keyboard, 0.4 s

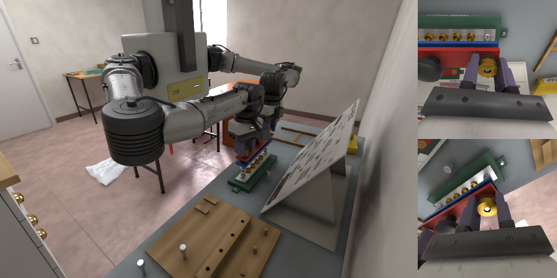R 101 329 548, 0 100 0, -87 0 -49, 29. L 214 329 694, 0 100 0, 74 0 67, 29. Base. Camera 472, -2 47 88, 100 4 0

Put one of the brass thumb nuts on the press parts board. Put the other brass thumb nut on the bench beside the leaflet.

R> d1 r2 q31 x29 L> r2 s1 q30 x29
